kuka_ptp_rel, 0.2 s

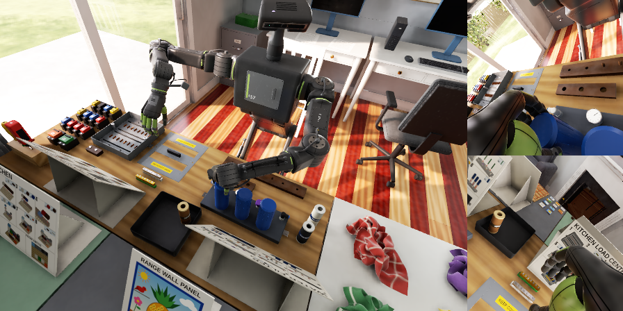R joints 104 81 -92 127 -105 70 -139, 427 -308 267, 0 -1 -100, 99 13 0, 52, tips 15 14 124, 21 81 126, 4 81 125, -12 81 122, -28 83 109. L joints 82 14 -85 60 119 -90 -92, 487 19 160, 0 0 -100, 73 68 0, 51, tips 18 -15 124, 21 -80 126, 4 -81 126, -13 -73 122, -28 -88 110. Torso joints 366. Base. Camera 964 266 891, -63 -28 -72, -45 89 5

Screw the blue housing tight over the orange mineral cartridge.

R: PTP_REL {A1 0.37, A2 -0.07, A3 0.27, A4 -0.03, A5 0.43, A6 0.45, A7 -0.10}
R: GRIP(52.4)
L: PTP_REL {A1 1.39, A2 -3.94, A3 -1.80, A4 -5.70, A5 0.88, A6 -6.03, A7 -9.50}
L: GRIP(35.0)
L: SET_thumb({thumb_x -1.1, thumb_y 0.0, thumb_z -0.1})
L: SET_ring({ring_x 0.2, ring_y -2.7, ring_z 0.3})
SET_torso({t1 -2.9})
